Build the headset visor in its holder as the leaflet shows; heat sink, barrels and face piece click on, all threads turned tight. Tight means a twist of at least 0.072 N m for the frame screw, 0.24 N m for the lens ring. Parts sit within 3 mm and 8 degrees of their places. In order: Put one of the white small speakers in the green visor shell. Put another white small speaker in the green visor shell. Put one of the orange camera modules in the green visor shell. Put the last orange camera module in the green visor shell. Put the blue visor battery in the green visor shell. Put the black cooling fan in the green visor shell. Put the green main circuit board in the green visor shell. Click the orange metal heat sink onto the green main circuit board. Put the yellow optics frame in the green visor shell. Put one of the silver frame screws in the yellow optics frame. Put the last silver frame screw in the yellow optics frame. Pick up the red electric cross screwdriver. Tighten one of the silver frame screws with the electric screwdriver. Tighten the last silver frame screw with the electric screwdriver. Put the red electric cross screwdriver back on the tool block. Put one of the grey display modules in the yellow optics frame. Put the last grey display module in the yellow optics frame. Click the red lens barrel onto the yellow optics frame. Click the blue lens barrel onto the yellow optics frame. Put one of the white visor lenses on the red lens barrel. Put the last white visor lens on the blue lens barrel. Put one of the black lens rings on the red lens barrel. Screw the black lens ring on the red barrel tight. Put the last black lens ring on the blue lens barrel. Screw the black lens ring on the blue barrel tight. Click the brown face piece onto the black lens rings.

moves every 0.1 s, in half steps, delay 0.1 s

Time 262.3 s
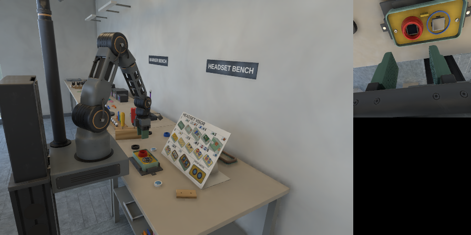C517 R459615521500600501551501414052e434496479

B508500500
B521500500
B535500500
B547500499
B555500499
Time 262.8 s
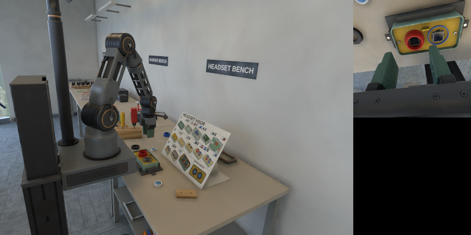C517 R471615528500600501551501414052e446496486

B558500500
B556500500
B550500500
B541500500
B529500500
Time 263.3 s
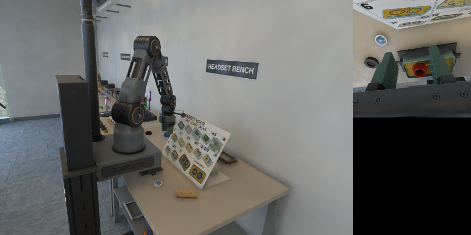C517 R496616543500600501551501414052e471496501

B515500500
hold
hold
hold
hold
